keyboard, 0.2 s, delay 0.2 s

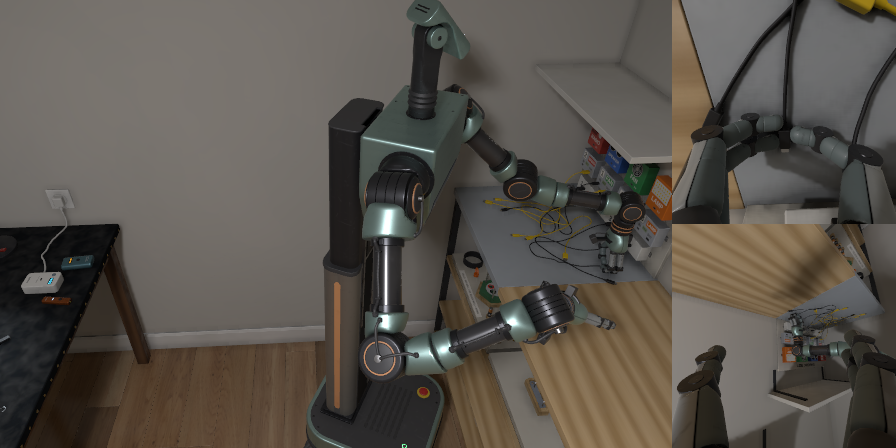R 511 810 779, 58 58 58, -71 0 71, 126, tips 0 -75 146, 12 74 147, -12 74 147. L 847 1096 1223, 0 100 0, 5 0 100, 8, tips 0 15 130, 12 -9 131, -12 -12 131. Base. Camera 1096, 0 60 80, 100 0 0

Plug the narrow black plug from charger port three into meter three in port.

L> x8 thumb 0 -5 -5 index 0 4 -3 middle 0 5 -4
